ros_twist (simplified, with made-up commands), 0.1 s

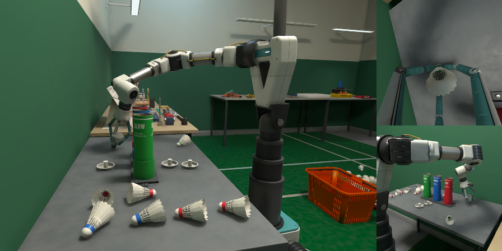R 699 -323 32, 25 -28 -93, -60 71 -37, 27, tips 0 -20 198, 17 10 198, -17 10 198. Base. Camera 699 935 374, -29 -94 -20, -96 29 2

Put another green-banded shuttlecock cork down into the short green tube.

twist: {linear: {x: -0.007, y: 0.035, z: 0.171}, angular: {x: 0.09, y: 0.15, z: 0.17}}
gripper: {position: 0.024}
thumb: {thumb_x: 0.000, thumb_y: 0.024, thumb_z: -0.005}
index: {index_x: -0.017, index_y: -0.005, index_z: -0.004}
middle: {middle_x: 0.017, middle_y: -0.005, middle_z: -0.004}
cmd_vel: {linear: {x: 0.000, y: 0.000}, angular: {z: 0.00}}
